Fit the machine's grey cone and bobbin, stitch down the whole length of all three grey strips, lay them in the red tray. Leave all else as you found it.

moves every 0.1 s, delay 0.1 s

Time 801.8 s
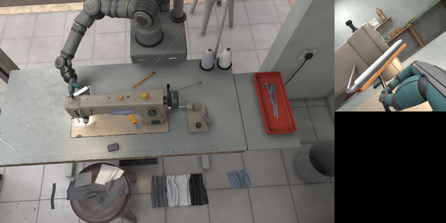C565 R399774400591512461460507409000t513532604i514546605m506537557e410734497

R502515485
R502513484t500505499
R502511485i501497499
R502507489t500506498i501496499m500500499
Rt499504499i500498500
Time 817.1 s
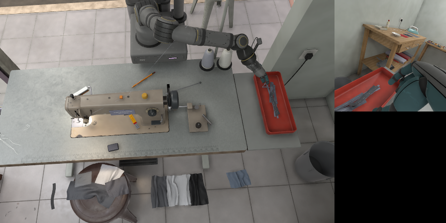C565 R605755409548588505532488406033t513508604i513570605m506537562e497696428

done
